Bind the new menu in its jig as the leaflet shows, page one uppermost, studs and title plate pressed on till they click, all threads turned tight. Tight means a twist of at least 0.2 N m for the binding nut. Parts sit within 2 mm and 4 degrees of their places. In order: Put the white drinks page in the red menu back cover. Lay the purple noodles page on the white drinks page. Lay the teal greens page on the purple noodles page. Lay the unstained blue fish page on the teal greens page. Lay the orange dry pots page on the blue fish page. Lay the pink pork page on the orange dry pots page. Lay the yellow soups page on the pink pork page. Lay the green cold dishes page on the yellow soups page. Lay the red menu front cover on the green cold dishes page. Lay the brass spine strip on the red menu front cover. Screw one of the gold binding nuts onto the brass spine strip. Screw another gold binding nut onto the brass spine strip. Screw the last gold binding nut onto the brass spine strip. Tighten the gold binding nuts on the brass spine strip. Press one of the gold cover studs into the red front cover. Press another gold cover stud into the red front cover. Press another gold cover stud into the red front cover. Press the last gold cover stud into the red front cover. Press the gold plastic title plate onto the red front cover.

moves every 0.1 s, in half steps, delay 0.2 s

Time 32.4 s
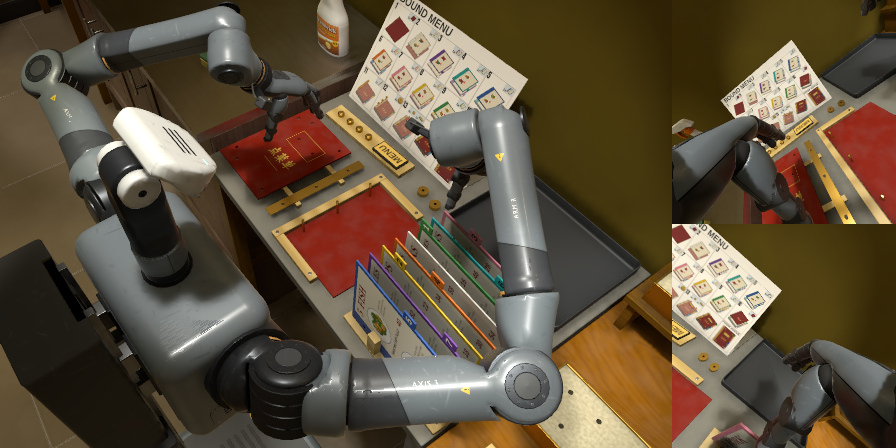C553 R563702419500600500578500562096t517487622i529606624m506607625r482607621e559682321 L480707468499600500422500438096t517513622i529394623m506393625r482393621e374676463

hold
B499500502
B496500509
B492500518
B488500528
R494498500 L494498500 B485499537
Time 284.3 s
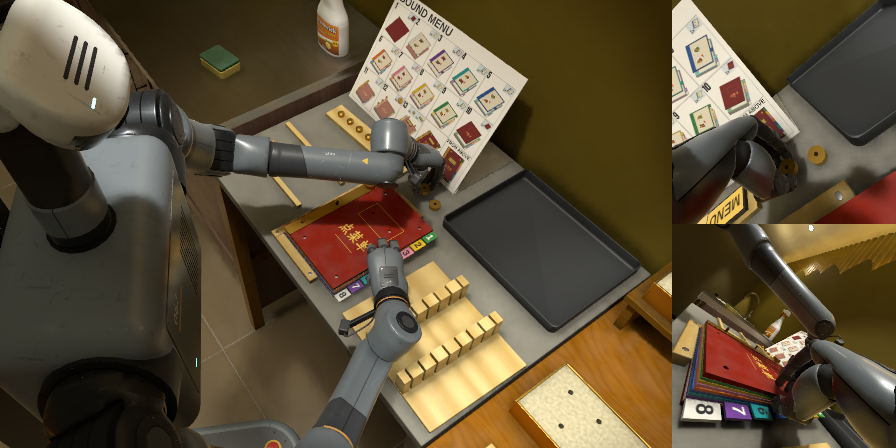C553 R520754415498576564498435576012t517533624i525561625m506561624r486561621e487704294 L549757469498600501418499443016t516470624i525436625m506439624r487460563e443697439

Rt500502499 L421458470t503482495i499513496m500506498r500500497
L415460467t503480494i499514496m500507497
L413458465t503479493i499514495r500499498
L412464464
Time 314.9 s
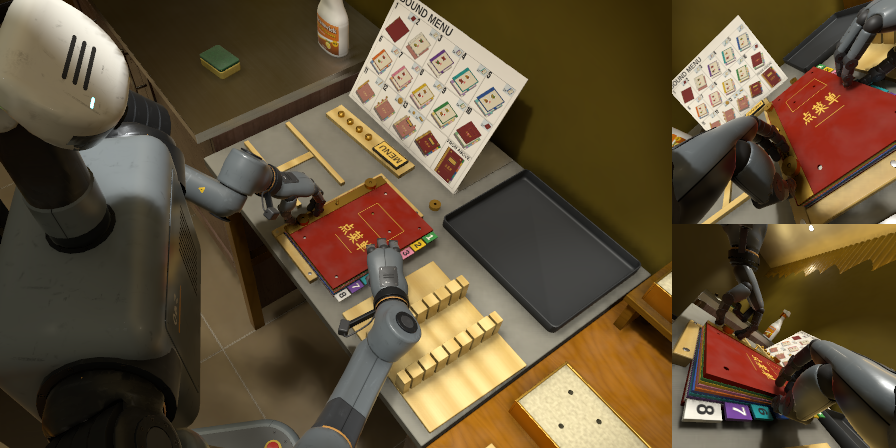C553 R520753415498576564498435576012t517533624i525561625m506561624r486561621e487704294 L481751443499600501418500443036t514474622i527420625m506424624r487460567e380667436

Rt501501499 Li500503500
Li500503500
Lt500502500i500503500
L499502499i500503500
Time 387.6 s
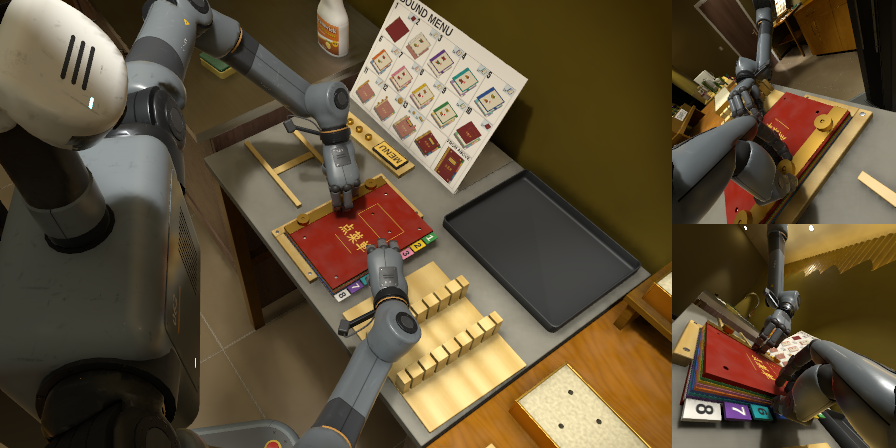C553 R520753415498576565498435576012t517533623i525561625m506561624r486561621e487704294 L500752455499600501470499595017t517471623i525438625m506438625r486457557e436645466

L499504501501532501500
hold
Rt500502500 L493504501t505476492m500509496
Lt506477493m500508497
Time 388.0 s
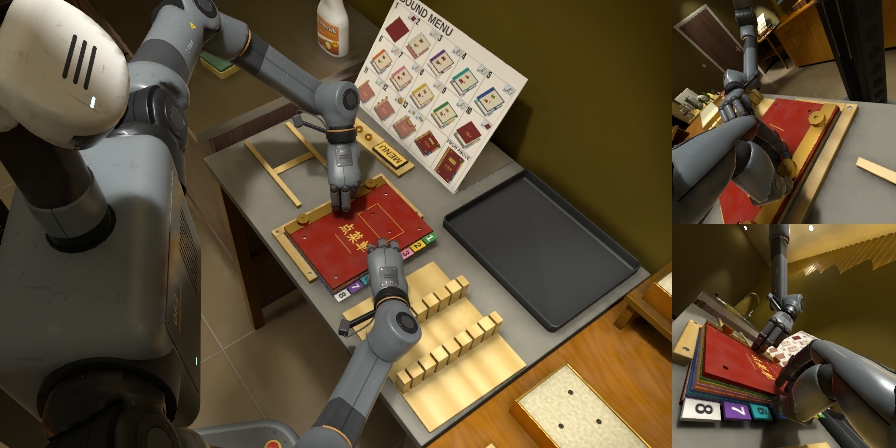C553 R520754415498576564498435576012t517533623i525561625m506561624r486561621e487704294 L501752455500600501488499599015t510470622i525436625m506441624r486457557e439647466

Lt506478493
Lt506478493i499516494
Lt504483495i499512496m500506497
Lt501494499i500504499m500502499
L493504501500502500500t500501500i500499500m500499500
Lt500501500i500499500m500499500
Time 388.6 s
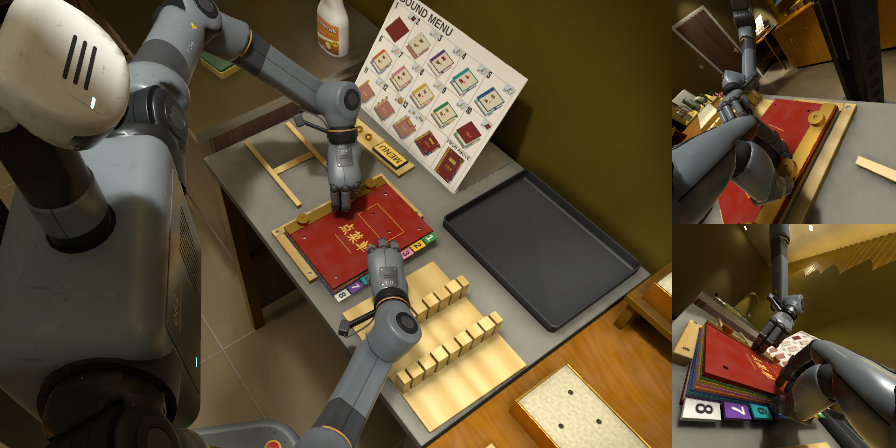C553 R520754415498576565498435576012t517533624i525561625m506561624r486561621e487704294 L501752455500600501489499599015t511470622i525436625m506441624r486457557e439647466

Lt500502500i500498500m500498500
Lt500502500i500497500m500498500
L494502500t501505500i501494500m500493500r500501501
L496488501t503507500i501490499m500488499r500501505
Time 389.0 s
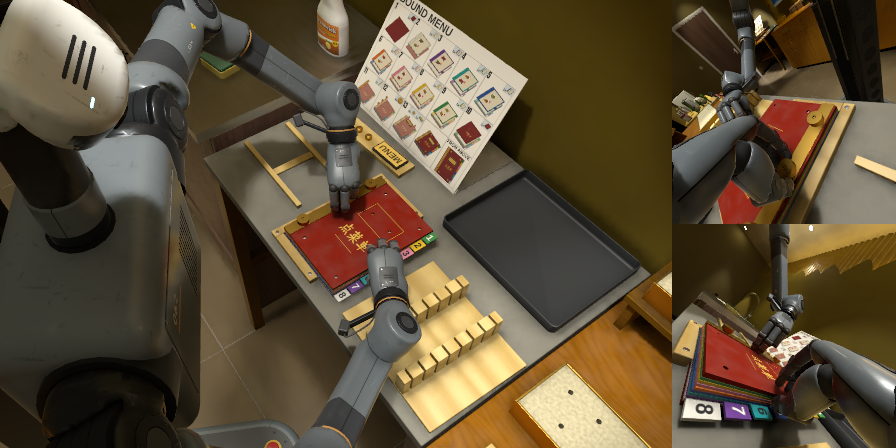C553 R520754415498576564498435576012t517533624i525561625m506561624r486561621e487704294 L500752455500600501490499599020t510473623i525435625m506438625r486457557e439647466

Rt501501500 L497476500500494500500t505505501i501491500r500501505
L503480500500466500500i500496500m500495500r500501505
L501492499500436500500i500501500r500501505
R499500501t501502499 L501498501500422500500t502500500m500501500r500501504
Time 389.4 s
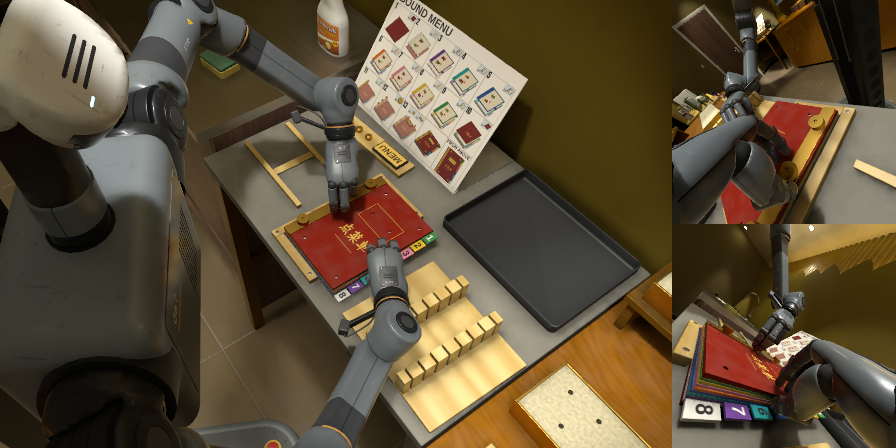C553 R520754415498576564498436576012t516532624i525561625m506561624r486561621e487704294 L500749455500600501485499599037t514479623i526425625m506426624r487458561e438645466

L501500501499420499500i500502500m500501500r500501503
L503500500499422499500
L503500500501424499500
L500500500501440499500
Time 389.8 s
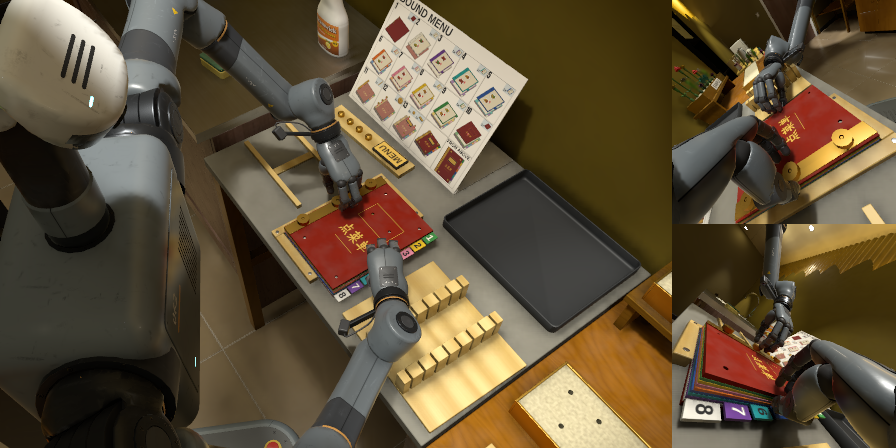C553 R520754415498576564498436576012t517532623i525561625m506561624r486561621e487704294 L500749455499600501434499575036t517479623i526427625m506427624r487460566e431637466

L497502500500460500500
Rt501502500 L500502500500470500500e483500497
L501504499501472501500
L499502499501472501500
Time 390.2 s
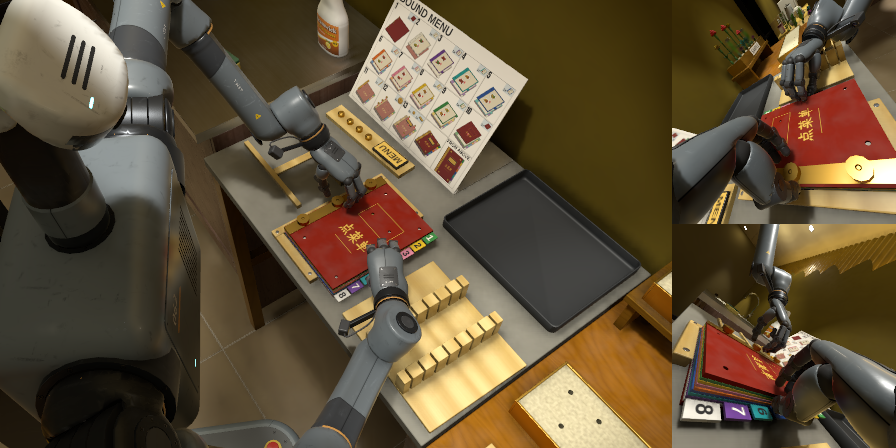C553 R520753415498576565498435576012t517532623i525561625m506561624r486561621e487704294 L501749455499600501410499544036t517479623i526427625m506427624r487460566e426632465

L497498503503474500500
L499498504501484499500
L501502501
L501516501
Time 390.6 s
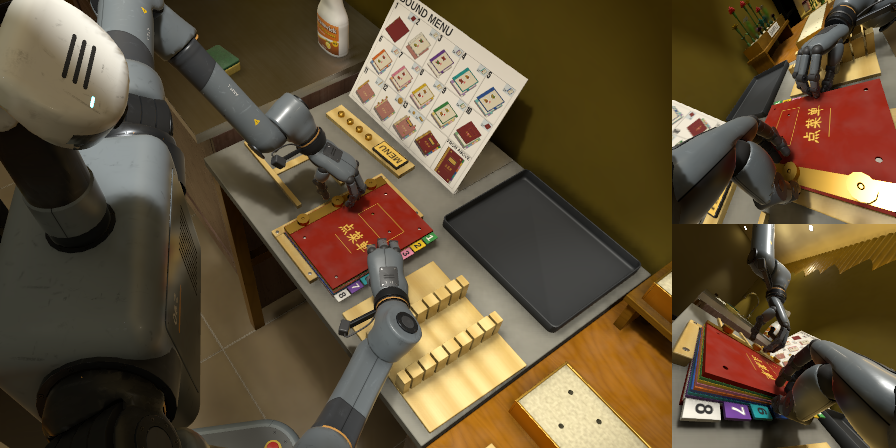C553 R520753415498576564498435576012t517533624i525561625m506561624r486561621e487704294 L501749454498600501403498526036t517479623i526427625m506427624r487460566e417637464

L501526501
L501518499
hold
hold
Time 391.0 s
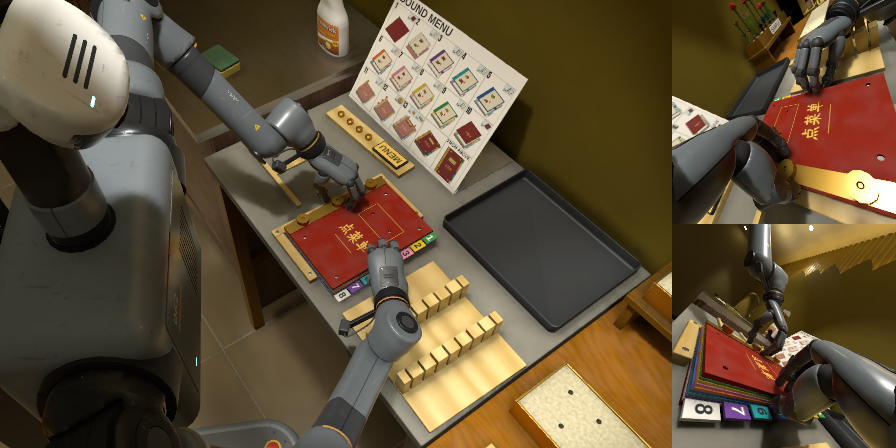C553 R520753415498576564498435576012t517532624i525561625m506561624r486561621e487704294 L501752454499600501403499525035t517479623i526427625m506428624r487460566e416641464

Lm500498501
Lt500497500i500503500m500501501
Lt500492500i499509500m500507501
Lt500489500i499512500m500510501
Lt500495500i500505500m500505501
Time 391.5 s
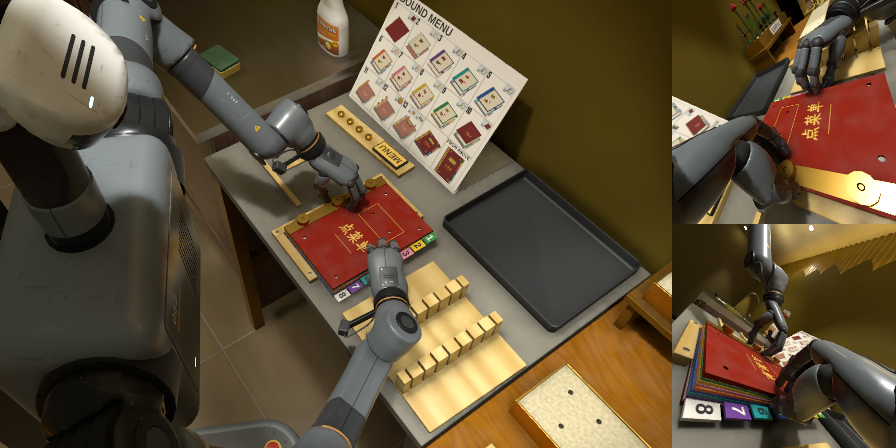C553 R520753415498576564498435576012t517532624i525561625m506561624r486561621e487704294 L501752454499600501403499525034t517479623i526428625m506428624r487460566e415642464

Lt501491498i500501499m500500499r500500499
Lt503477491i500507496m500505496r500500497
L499504501t504464484i499514494m500512493
Li499515494r500500497
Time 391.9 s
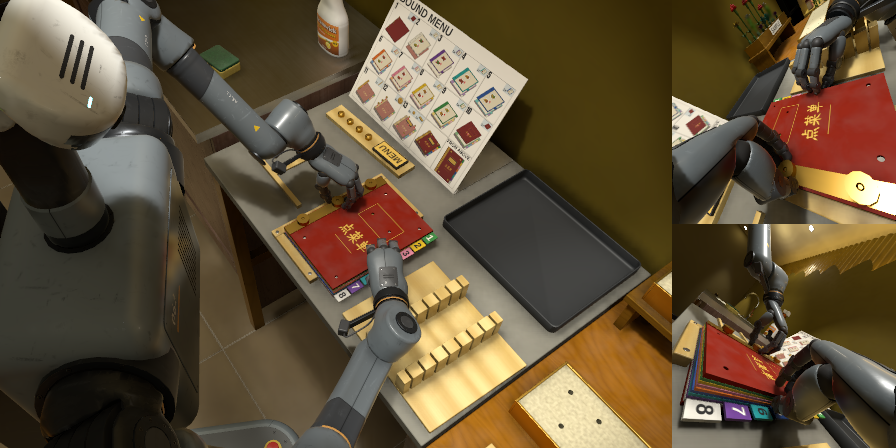C553 R520753415498576565498435576012t517532624i525561625m506561624r486561621e487704294 L501752454499600501403499525021t517474624i525436625m506435624r487460566e415642464

Lt505465485i498519494m500515495r500500497
L506500500r500500497
Lt505466484i498519493r500500497
L503502500t505465483r500500497
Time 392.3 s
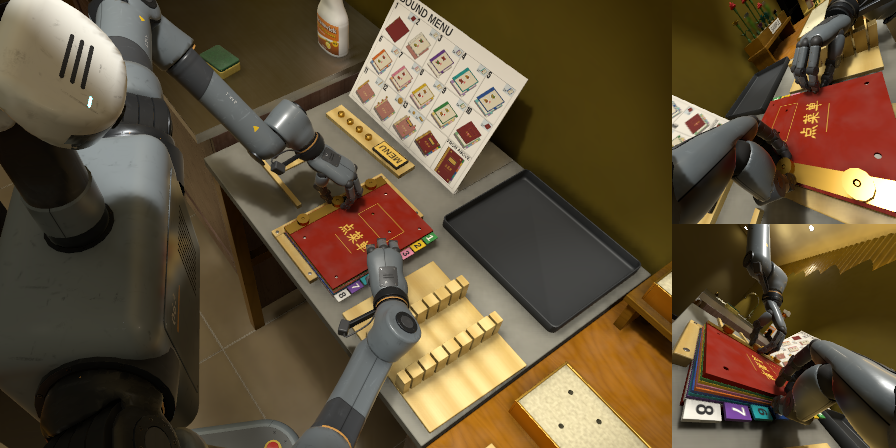C553 R520753415498576564498436576012t517532624i525561625m506561624r486561621e487704294 L500753454499600501403498525016t517469622i525436623m506436622r487460563e415642464

hold
hold
Lm500513494r500499499
hold
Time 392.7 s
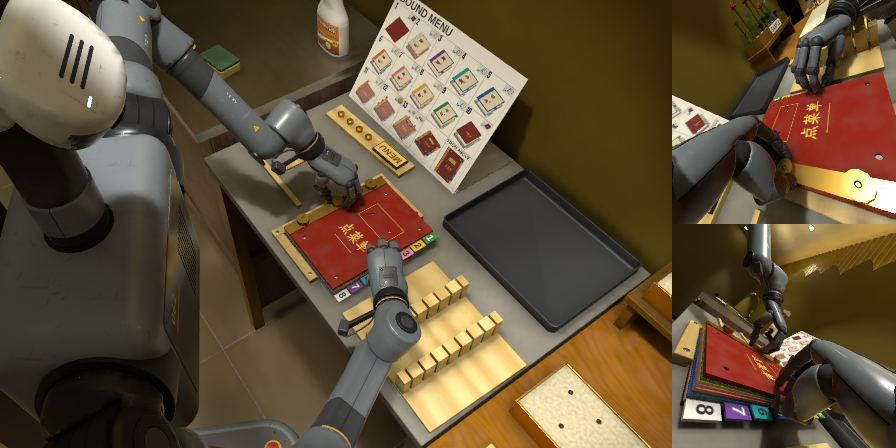C553 R520753415498576564497435576012t517532624i525561625m506561624r486561621e487704294 L500753454499600501403498525016t517470623i525437624m506438623r487460558e415642464

hold
Lr500499499
hold
Rt502502499
hold
L503502500500502500500
L501502499500512500500
L503504497500524500500
L506504497500528500500
L504502499500528500500
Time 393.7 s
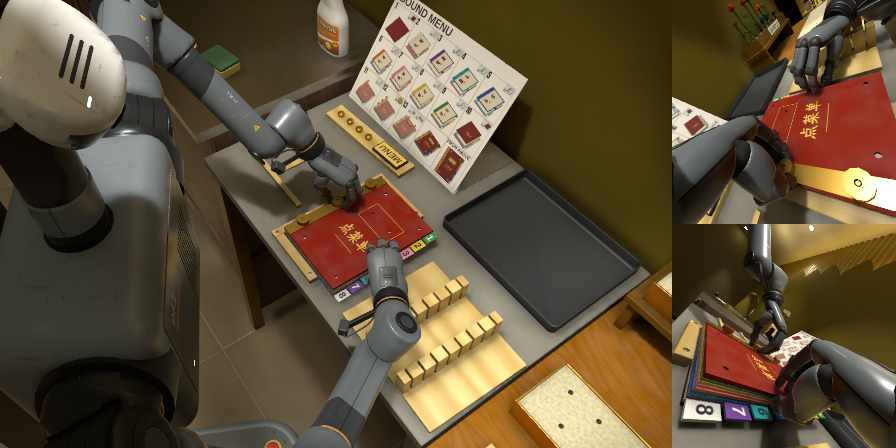C553 R520753415498576564497435576012t517532623i525561625m506561624r486561621e487704294 L500753454499600501404498528016t517470623i525437624m506438623r487458557e417640464

Rt501503500 L503502500499528499500
L503502500499528499500
L501502499499526501500t500464483m500511495r500499499
L501502499499516501500
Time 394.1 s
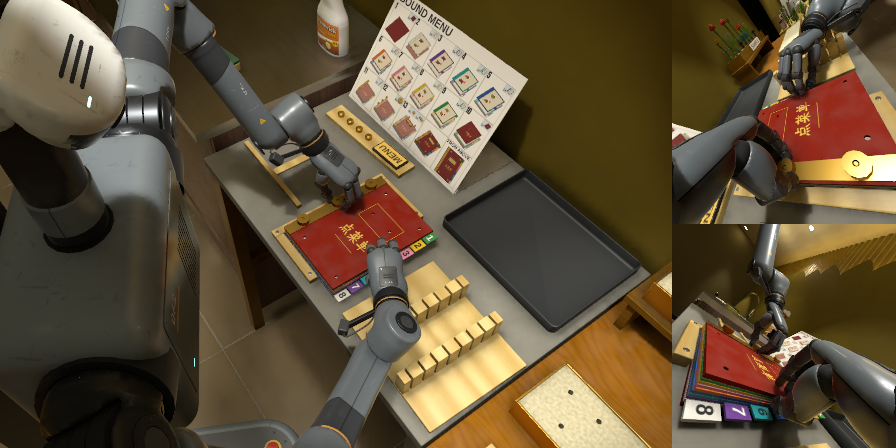C553 R520753415498576564497435576012t517532623i525561625m506561624r486561621e487704294 L500753455499600502411499547016t521470623i525437624m506439622r487458557e428634466

Rt502503500
L501502499t498465484
hold
hold
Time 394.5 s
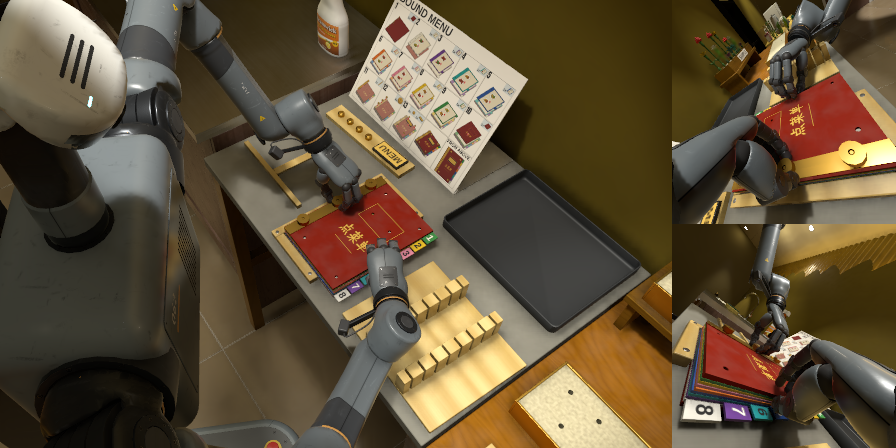C553 R520753415498576565498435576012t517532624i525561625m506561624r486561621e487704294 L500753455499600501417498556015t521470623i525437624m506439622r486457556e431634466

L503502500499524499500
L503502500499542499500t497465484
Rt502503499 L503502500500532500500
hold
hold
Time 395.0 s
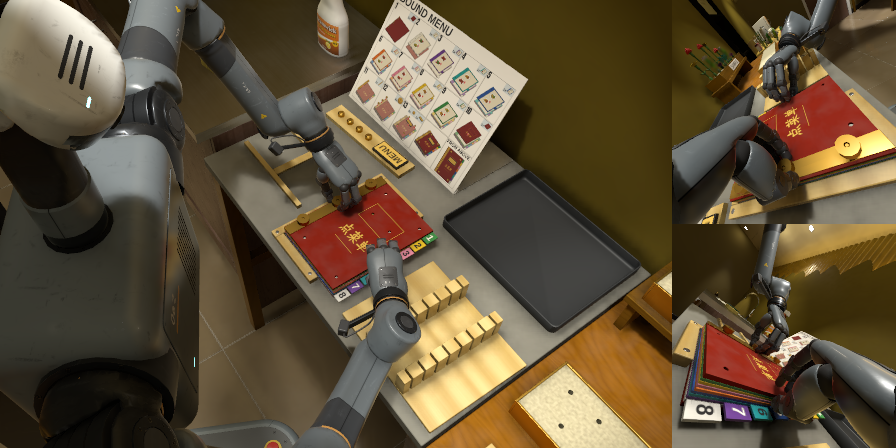C553 R520753415498576565497435576012t517532624i525561625m506561624r486561621e487704294 L500753454499600501426499567015t521470623i525437624m506439622r486457556e433635466

Lt495465484
hold
hold
Rt501503499
Le492514500
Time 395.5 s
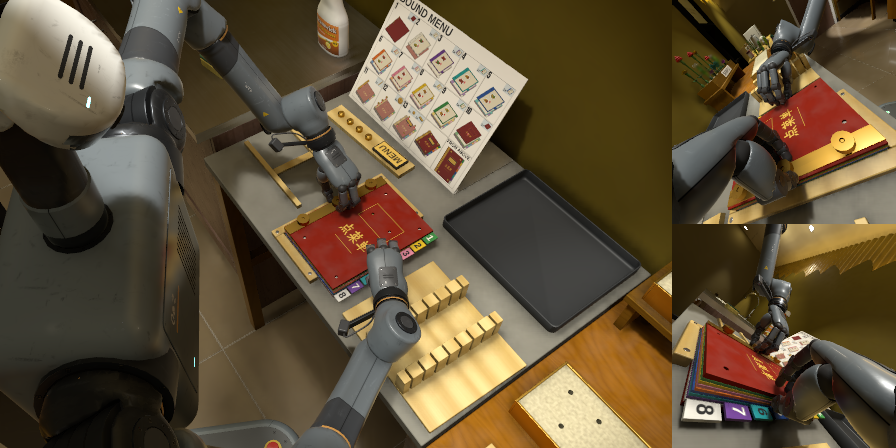C553 R520753415498576564497435576012t517533624i525561625m506561624r486561621e487704294 L500753454499600501429499571015t520469622i525438623m506437622r486457556e433635466

Le486520500
Lt495466484i499515494m500514495e483520500
hold
Le486520500
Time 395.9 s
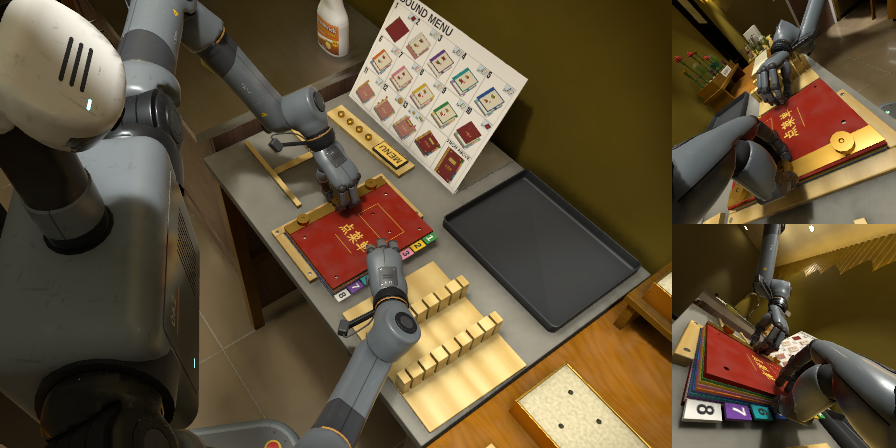C553 R520753415498576565497435576012t516533623i525561625m506561624r486561621e487704294 L500753454499600501429499571015t520469623i525439623m506437622r486457556e431637466

Le486522497
Rt502503499 Lt496480493i500508497m500508497e486524500
Lt500498500i500501500m500501500
Lt500501500i500499500m500499500
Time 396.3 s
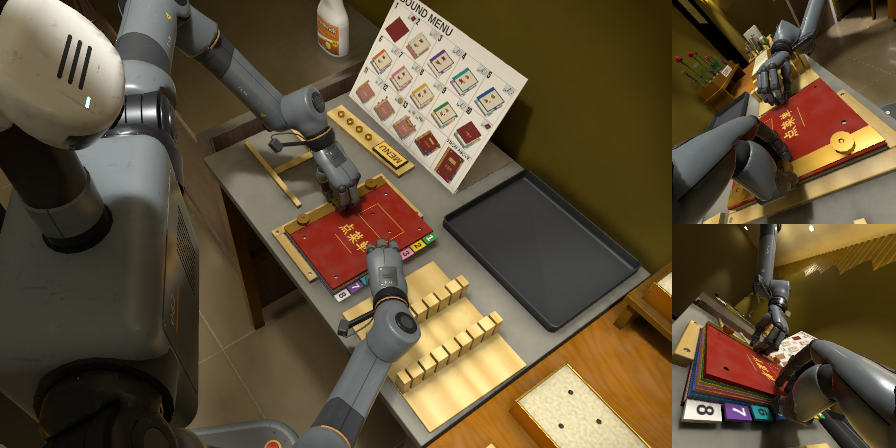C553 R520753415498576565497435576012t516533623i525561625m506561624r486561621e487704294 L500753454499600501429499571015t519469623i525439623m506437623r486457556e428640466

Lt499501499i500498500m500498500
L503494506t498500499i500498500m500497500
Rt502502500 L501476504t498500499i500498500m500497500
L499468499500492500500t498506500i501492500m500492501r500501503
